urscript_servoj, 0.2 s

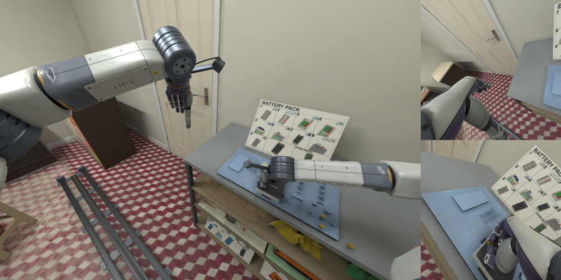R joints 88 74 -107 127 40 -73 95, 475 -336 40, 0 2 -100, 88 -47 -1, 2, tips 16 34 106, 19 58 108, 6 45 63, -10 42 56, -22 42 51. L joints 112 11 -84 82 -105 91 -110, 588 -40 342, 0 0 -100, -100 0 0, 96, tips 15 12 123, 21 -106 124, 4 -106 125, -13 -107 122, -28 -104 102. Torso joints 682. Base. Camera 134 -20 560, 79 -18 -58, -23 -97 0
servoj([1.5373, 1.2833, -1.8759, 2.2169, 0.6917, -1.2756, 1.6517]) # right
rq_move(248) # right
set_thumb([0.016, 0.034, 0.106]) # right
set_index([0.019, 0.058, 0.108]) # right
set_middle([0.006, 0.045, 0.063]) # right
set_ring([-0.010, 0.042, 0.056]) # right
set_little([-0.022, 0.042, 0.051]) # right
servoj([1.9502, 0.1892, -1.4630, 1.4281, -1.8380, 1.5887, -1.9195]) # left
rq_move(0) # left
set_thumb([0.015, 0.012, 0.123]) # left
set_index([0.021, -0.106, 0.124]) # left
set_middle([0.004, -0.106, 0.125]) # left
set_ring([-0.013, -0.107, 0.122]) # left
set_little([-0.028, -0.104, 0.102]) # left
set_torso([0.682])
set_base([0.000, 0.000, 0.0000])

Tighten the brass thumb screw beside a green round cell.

servoj([1.5096, 1.0977, -1.8286, 2.1384, 0.8226, -1.6525, 2.1239]) # right
rq_move(255) # right
set_thumb([0.018, 0.040, 0.104]) # right
set_index([0.020, 0.052, 0.105]) # right
set_ring([-0.011, 0.042, 0.056]) # right
set_little([-0.021, 0.042, 0.051]) # right
servoj([1.9491, 0.1885, -1.4632, 1.4250, -1.8381, 1.5873, -1.9215]) # left
